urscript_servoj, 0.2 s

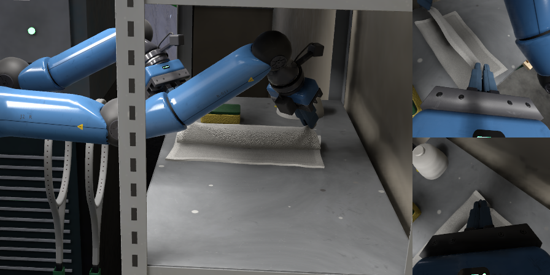R joints 43 78 47 29 -94 142, 702 -638 1447, 65 6 -75, 9 -100 0, 4. L joints -49 79 39 28 -78 141, 520 -450 1447, 3 -75 -66, -100 1 -6, 7. Torso joints 843. Camera -360 -1473 1885, 64 69 -34, 74 -67 2
servoj([0.7430, 1.3577, 0.8134, 0.5102, -1.6335, 2.4862]) # right
rq_move(244) # right
servoj([-0.8586, 1.3831, 0.6856, 0.4957, -1.3672, 2.4679]) # left
rq_move(236) # left
set_torso([0.843])

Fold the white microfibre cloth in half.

servoj([0.7452, 1.3571, 0.8045, 0.5118, -1.6265, 2.4809]) # right
rq_move(245) # right
servoj([-0.8613, 1.3756, 0.6913, 0.4871, -1.3627, 2.4749]) # left
rq_move(235) # left
